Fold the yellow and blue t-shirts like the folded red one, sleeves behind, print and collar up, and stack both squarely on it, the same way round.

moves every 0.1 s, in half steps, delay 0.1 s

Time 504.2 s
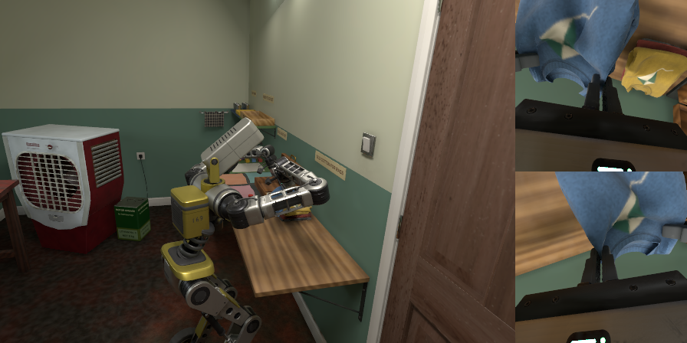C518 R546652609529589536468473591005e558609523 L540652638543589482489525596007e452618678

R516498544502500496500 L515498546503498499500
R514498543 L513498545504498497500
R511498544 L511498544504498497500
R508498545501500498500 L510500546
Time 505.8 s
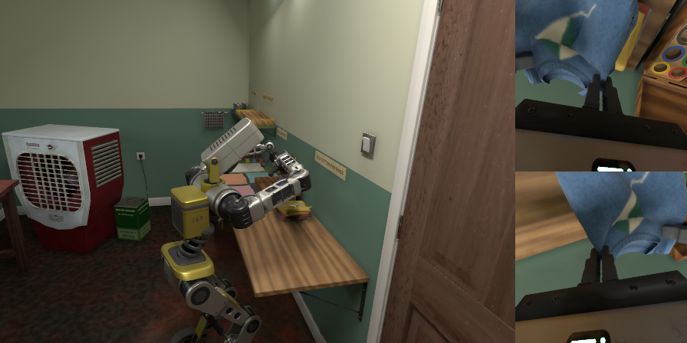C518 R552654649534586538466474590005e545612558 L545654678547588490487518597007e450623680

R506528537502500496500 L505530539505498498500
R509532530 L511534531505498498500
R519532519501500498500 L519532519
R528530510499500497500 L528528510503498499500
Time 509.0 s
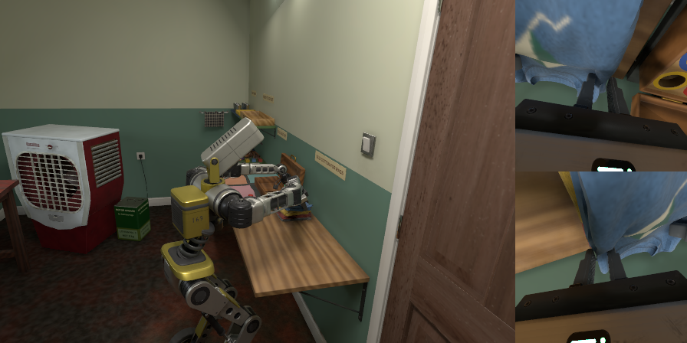C518 R573690656539586533468479592020e540633567 L565690692548588501482508598021e469638670

R504502484494504499500 L497502519506496501500
R502502483494504499500 L496502516506498501500
R505502482494504499500 L496500516506498501500
R503500486495502497500 L497500514505496503500
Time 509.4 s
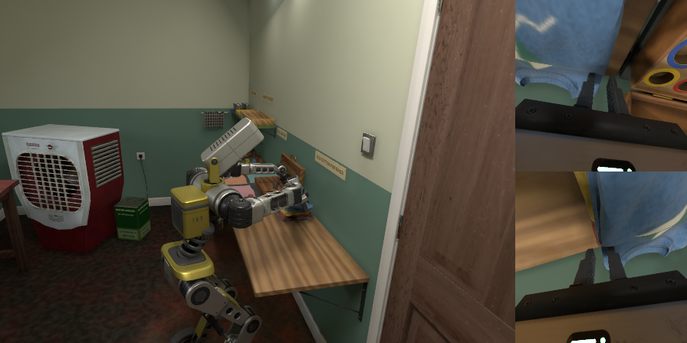C518 R573690653540587528470484594020e541632567 L564690696547588506480504598021e469637670

R503496486495502497500 L498498508505496503500
R499492488496502500500 L497492501
R494482490 L493482501
R490472488 L491472500
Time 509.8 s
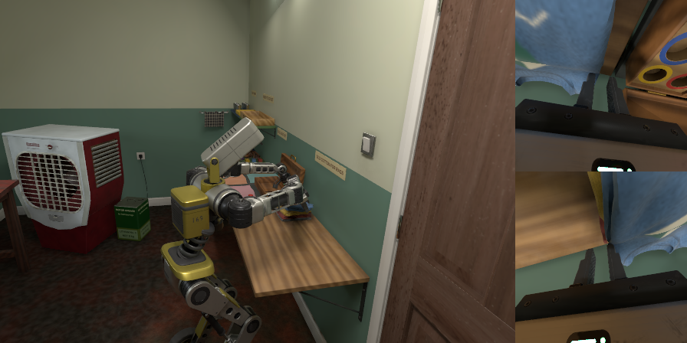C518 R573688650541588525471487595020e542630566 L563688697546588509479501598021e469636671

R489466487498502499500 L488466496503498499500e484474514
R487466486 L488464498502498501506
R486466484 L488466496
R485470477500500500503 L488468492500500500506
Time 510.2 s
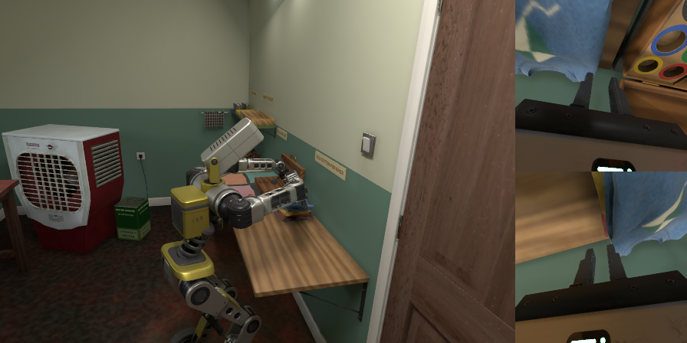C518 R571681648542588524472488595020e543627563 L561681697546588511478500597027e466632673

R479470471 L490470484
R475470465 L490470481500500500505
R476472463 L490472479
R477476466 L492476480500500500503
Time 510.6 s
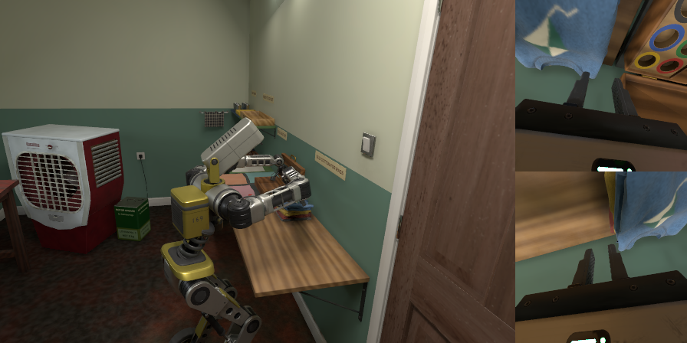C518 R566675641542587524472488595023e548621557 L559675693546588511478500597038e462628675

R482482475 L495482484
R489486483 L497488487
R494494490 L498494495
hold
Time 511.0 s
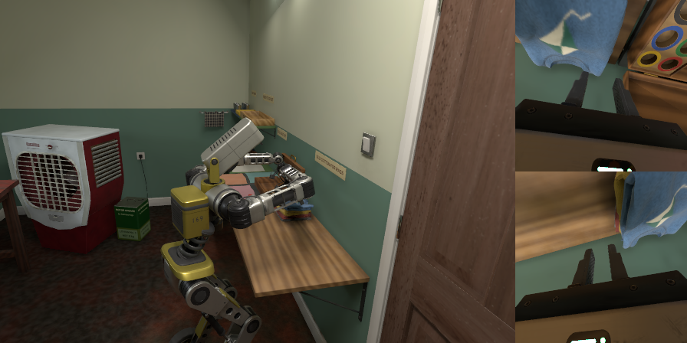C518 R563671636542587524472487595023e550617551 L557671690546588511478500597041e460626676

hold
L500500500
hold
R498500495499500502500 L498500495499500502500
R496498487496500503503 L495500488499500502505
R491494478495502504500 L490500479498500504500
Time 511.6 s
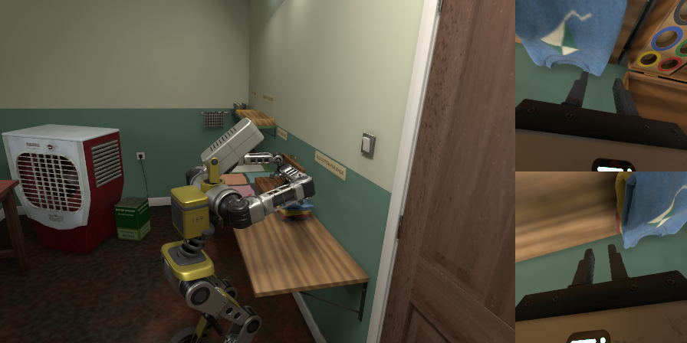C518 R562671635542588524472488595023e551617551 L557671690546588511478500597041e460626676

R488492471495504506500 L489502474499500506506
R484492462494504508500 L487504469499502506500
R483492455494504508503 L484506465498502508505
R479492453493504510500 L482506466496500507500
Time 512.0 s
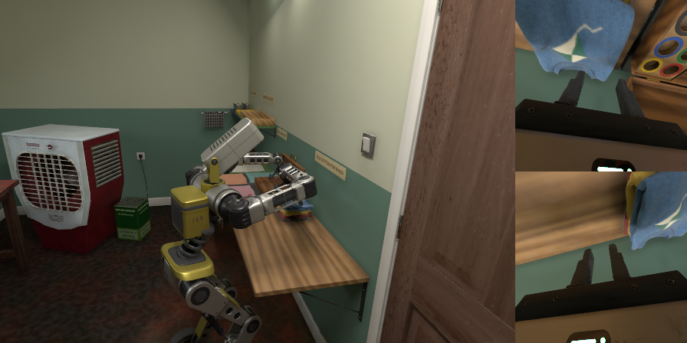C518 R560670629538590519474490596026e552616548 L555672684543590510478500598052e459625676

R477494452493504510500 L483508467496500507505
R477494452494504511500 L482510470498500508500
R476494451496502512505 L482510470497500510504
R474496450497500514500 L481512472497500510500
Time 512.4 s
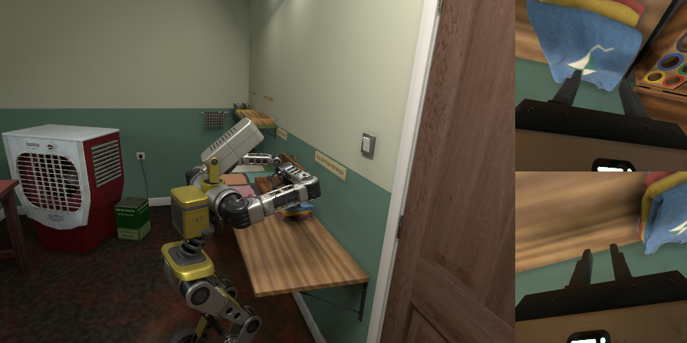C518 R555668619532594514478493597029e555614541 L551673677538592508478501598062e458625676

R473496448499500515504 L481516472498500508504
R470498449499500515500 L481520476498500508500
R469496450499500515503 L481522479497500510503
R472498454500498513500 L487524486498500508500
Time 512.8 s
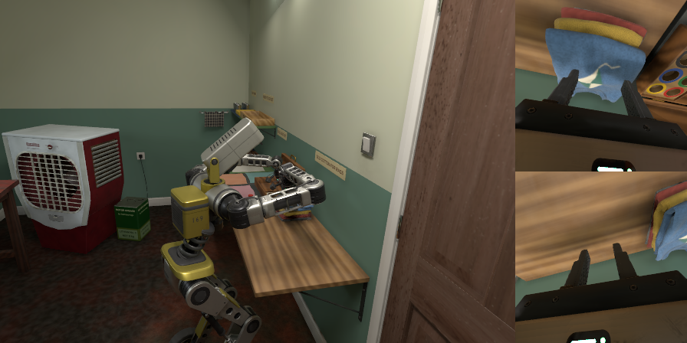C518 R549667606521597513479491597041e558615529 L546677671531595506478501598073e458625677

R474498459501498512503 L491526491499500506500
R475498465500500509500 L494526495
R476496467501500507503e502494470 L496528498
R478496468501500507500 L497530501
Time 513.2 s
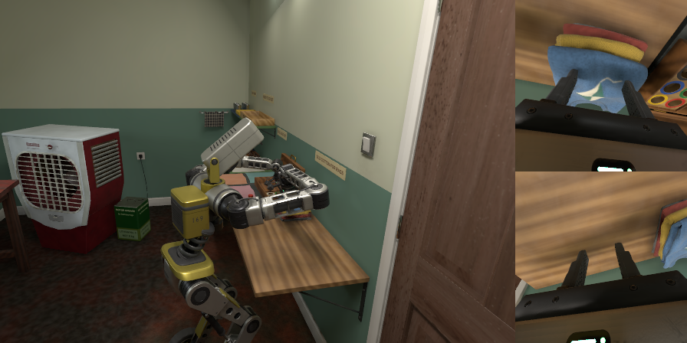C518 R544667599514598514479489597044e559615523 L545682669527596506478501598073e458627677

R479496471501500507500 L497530501
R482498477 L498528499
R484498483500500504503 L500524500
R489498487 L500520500
